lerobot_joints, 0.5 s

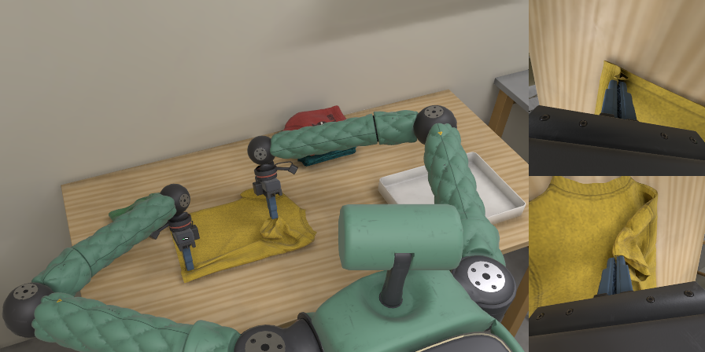R joints 95 26 -106 96 118 -87 -25, 699 -14 56, -45 0 -89, -89 1 45, 2. L joints 85 55 -96 111 105 -96 -34, 625 279 26, -45 0 -89, 89 0 -45, 2. Torso joints 588. Base. Camera -457 446 1389, 68 -25 -68, -36 -93 -1
{"right_j1.pos": 94.8, "right_j2.pos": 26.5, "right_j3.pos": -105.9, "right_j4.pos": 95.7, "right_j5.pos": 117.5, "right_j6.pos": -86.7, "right_j7.pos": -25.2, "right_grip.pos": 2, "left_j1.pos": 84.5, "left_j2.pos": 55.4, "left_j3.pos": -96.3, "left_j4.pos": 111.2, "left_j5.pos": 104.7, "left_j6.pos": -96.1, "left_j7.pos": -33.8, "left_grip.pos": 2, "t1.pos": 587.8, "forward.pos": 0.0, "left.pos": 0.0, "turn_left.pos": 0.0}

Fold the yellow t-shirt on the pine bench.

{"right_j1.pos": 92.7, "right_j2.pos": 24.7, "right_j3.pos": -107.0, "right_j4.pos": 90.8, "right_j5.pos": 118.9, "right_j6.pos": -87.3, "right_j7.pos": -29.0, "right_grip.pos": 4, "left_j1.pos": 84.5, "left_j2.pos": 54.2, "left_j3.pos": -97.2, "left_j4.pos": 108.7, "left_j5.pos": 107.2, "left_j6.pos": -97.4, "left_j7.pos": -35.0, "left_grip.pos": 4, "t1.pos": 588.9, "forward.pos": 0.0, "left.pos": 0.0, "turn_left.pos": 0.0}
